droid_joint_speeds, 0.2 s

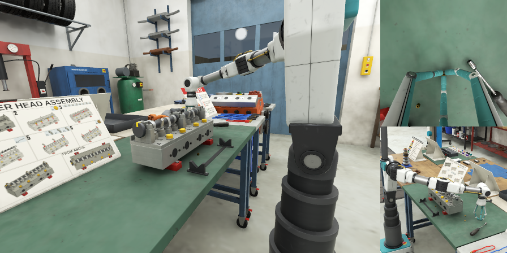R joints 86 50 -101 43 -81 75 -53, 659 -494 792, 1 0 -100, -71 -71 -1, 5, tips 0 -8 199, 8 5 199, -8 5 199. Torso joints 320. Base. Camera 21 511 1083, 53 -82 -23, -84 -54 -4

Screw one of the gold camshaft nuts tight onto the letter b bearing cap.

[0.06, 0.02, 0.00, 0.05, -0.02, 0.05, 0.02, 1.00, 0.000, 0.000, 0.000, 0.000, 0.000, 0.000, 0.000, 0.000, 0.000, 0.000, 0.000, 0.000, 0.00]
